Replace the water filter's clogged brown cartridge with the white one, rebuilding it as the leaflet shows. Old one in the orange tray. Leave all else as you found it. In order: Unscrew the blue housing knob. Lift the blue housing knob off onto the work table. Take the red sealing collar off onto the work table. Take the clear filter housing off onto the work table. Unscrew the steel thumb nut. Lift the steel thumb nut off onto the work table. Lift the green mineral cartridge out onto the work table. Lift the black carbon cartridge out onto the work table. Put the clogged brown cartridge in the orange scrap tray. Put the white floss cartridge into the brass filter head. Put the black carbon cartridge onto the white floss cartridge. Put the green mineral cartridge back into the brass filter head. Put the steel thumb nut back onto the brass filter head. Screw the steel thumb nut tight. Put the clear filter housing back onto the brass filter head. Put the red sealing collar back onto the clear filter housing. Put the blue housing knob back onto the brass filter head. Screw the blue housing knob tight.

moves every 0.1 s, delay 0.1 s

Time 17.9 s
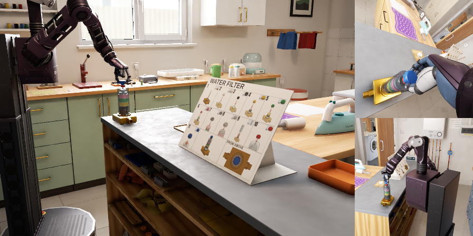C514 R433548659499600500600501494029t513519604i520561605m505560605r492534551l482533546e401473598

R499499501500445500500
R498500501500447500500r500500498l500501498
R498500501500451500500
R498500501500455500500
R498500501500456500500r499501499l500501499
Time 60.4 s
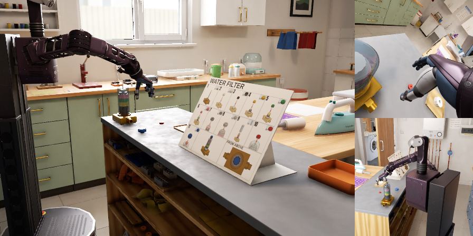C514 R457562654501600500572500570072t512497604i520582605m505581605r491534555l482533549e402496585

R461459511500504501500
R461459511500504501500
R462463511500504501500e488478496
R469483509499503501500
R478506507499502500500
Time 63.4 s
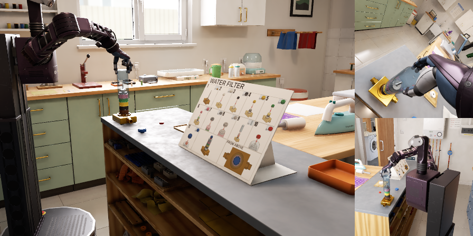C514 R434532659499600500577500563051t512508605i520572605m505571605r492534548l482534543e393482581

R499468502
R499469502
R499468501
R499468501
R499464501499501500500
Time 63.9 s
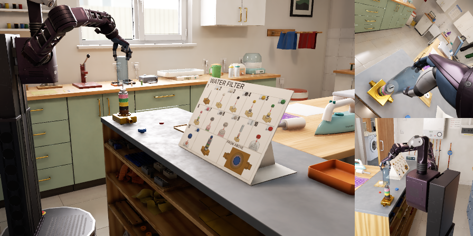C514 R434516660499600500577500563051t512508604i520572605m505571605r492535548l482534543e391476582

R501465505499502500500e496483509
R509486520500506499500e505483521
R519513535500509499500e517488533
R524531543500510500500
R525535543500510500500
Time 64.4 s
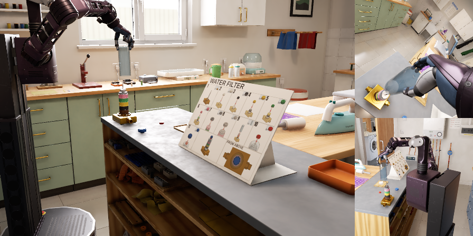C514 R439511668500600500583500556051t512508604i520572605m505571605r492535548l482534543e396469595

R523537541500510500500
R521538540500510499500
R519541537500509499500e521510545
R517545534501509499500
R512550524501508499500
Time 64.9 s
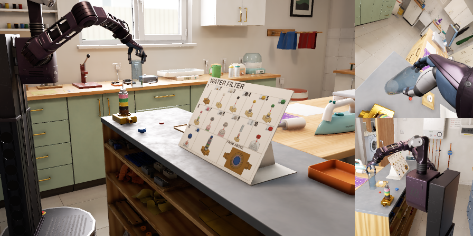C514 R451530688499600499591501541051t512508604i520572605m505571605r492535548l482534543e408474618

R507554514500507499500
R502554506500505500500e513525516
R499550502e511524511
R498541501e509522507
R498529500500501499500e506516504
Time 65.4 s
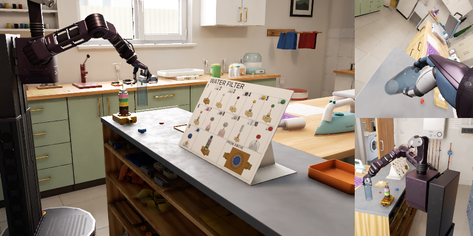C514 R454557693499600500594501533051t512508604i520572605m505571605r492535548l482534543e415486626

R498515500
R498505501
hold
hold
R499502500501499500500
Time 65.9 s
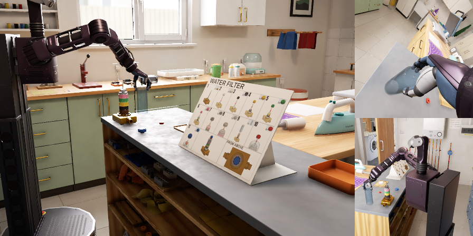C514 R453563693500600500595500532051t512508604i520572605m505571605r492535548l482534543e415488627

R499506500
R499508500
R499507500t502517498i499491500m500493499r500501499l500501500
R499504500t500506500i500497500m500497500r500501500l500501500
R499501500500499500500t500499500i500501500m500501500r500499500l500499500
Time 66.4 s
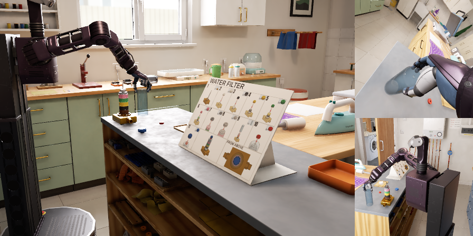C514 R454566693500600501594500533051t512508604i520572605m505572605r492535547l482535543e416491626

Rt500497500i500503500m500503500r500499500l500499500
Rt500495500i500505500m500505500
Rt500493500i500506500m500506500r500500503l500500502
Rt500495500i500502500m500503500l501499503
R498497501t500494500i500504500m500505500r500501504l501499505
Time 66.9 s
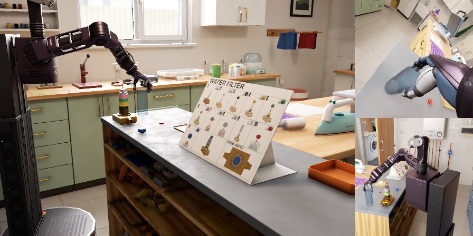C514 R454566693500600501594500534064t512501605i520578605m505578605r492534549l481534544e416491626

R498488501500501500500r500500504
R498477500500502500500t500506500i500494500m500494500r500499505l500500504
R496470496500506500500t500511500i500489500m500488500
R494469493500511500500t500511500i500489500m500488500e492478497
R492477490500516500500t500504500i500496500m500495500e492480500
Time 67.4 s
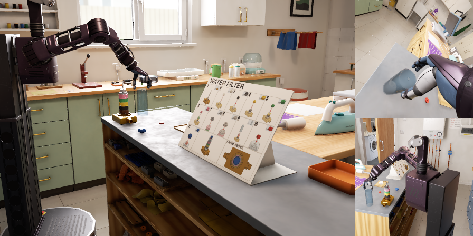C514 R453557692499600501596500528054t512505605i520572606m505572605r492534555l482533550e414484624

R492487489499518500500t500503500i500497500m500497500
R492493489499518500500t500499500i499500500m500499500
R491494489500519500500t500505500i499497500m500497500r500500499l500500499
R491494488500519500500t500503500i500499500m500499500r500501500l501500500
R491494488499519500500t501506499i500496499m500497499r500500499e496491505
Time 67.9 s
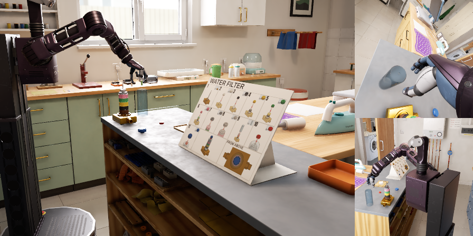C514 R449551686500600501600500497045t512510605i520568606m505567606r492534555l482533550e412479625

R491494488499519500500t500500499i501500500m500501500r500500501e494486509
R491494489499519500500t500499500i500501500e492482511
R492494489500519500500e490481512
R492494489500519500500e489482512
R492494488499519500500r500500499e491487509
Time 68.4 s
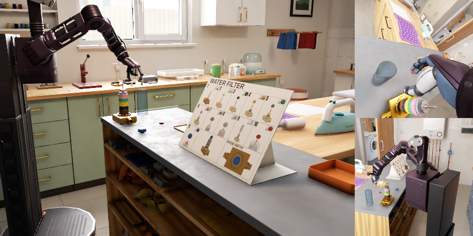C514 R445548679500600501593500463044t513511604i520567605m505567605r492534556l483533550e407471630

R491494488499518500500e495492506
R492494489500518500500e496494503
R492494489500519500500e494491506
R492494488499519501500e491489509
R491494488499519501500e492489508
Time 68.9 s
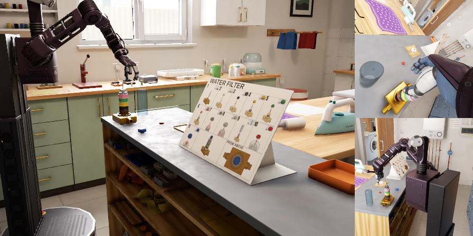C514 R442545673500600501576500435044t513511605i520568605m505568605r492534555l483533550e404466633

R491494488500519500500e492490507
R492494489500519500500e491489508
R492494488500519500500e492491507
R492494489499519500500e492492506
R491494488499519500500e492492507
